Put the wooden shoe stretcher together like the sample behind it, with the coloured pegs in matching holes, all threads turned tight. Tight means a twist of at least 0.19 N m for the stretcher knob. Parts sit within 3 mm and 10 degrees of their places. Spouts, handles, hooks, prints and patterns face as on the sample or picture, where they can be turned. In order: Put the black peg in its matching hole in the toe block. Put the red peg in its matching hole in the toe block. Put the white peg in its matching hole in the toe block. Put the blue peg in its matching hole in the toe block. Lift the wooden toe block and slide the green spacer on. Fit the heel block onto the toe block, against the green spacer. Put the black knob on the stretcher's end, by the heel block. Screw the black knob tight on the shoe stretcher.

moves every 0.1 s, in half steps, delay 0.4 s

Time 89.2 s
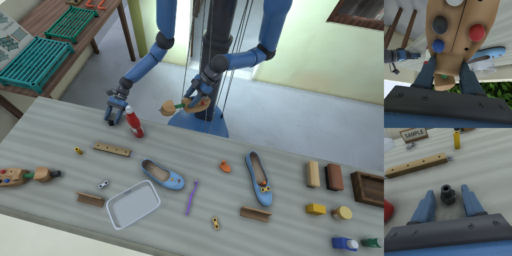C558 R398737402468542415406500535052e473666487 L504692406444577468545496411048e601663469

R500500500500500500460
R500500500500500500460
R500498500500500500460
R501498502500500500468
hold
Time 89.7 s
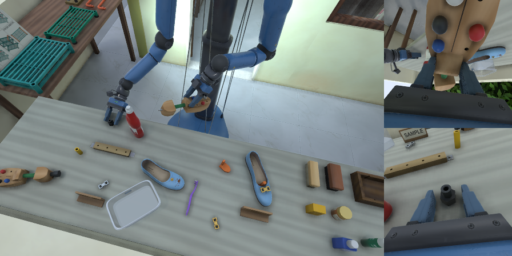C558 R398738401468542415406500535052e472666486 L504692406444576468545496411048e601663469

R502486499 L501498502502498499500
R501462497499498503500 L505498504505496497500
R505438490500492507500 L507498507507494496500
R512420481502486515500 L510500508510492494500
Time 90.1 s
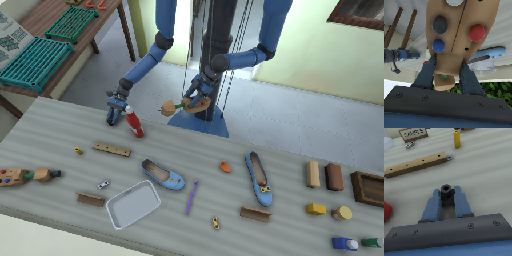C558 R398738401468542415406500535027e472666486 L504692406444576468545496411048e601663469

R517410473505480523500 L508500509509490492500
R520408467506476525500 L502500511506490491500
R520410464506476525500 L496500512504492491500
R520412464507476526500 L492500510502492492500
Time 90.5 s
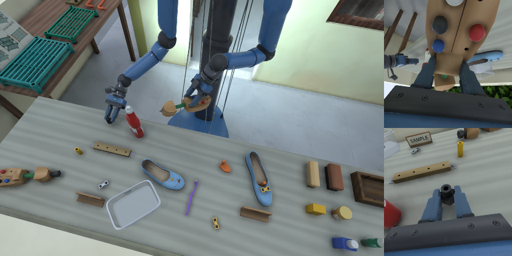C558 R399728399470541414405496531027e475666488 L505692407448580470548498412048e601663468

R522414463505474527500 L493498507501496495500
R522414463507474526500 L496496505
R526416465507476526500 L501496502500500500500
R530420465506478529500
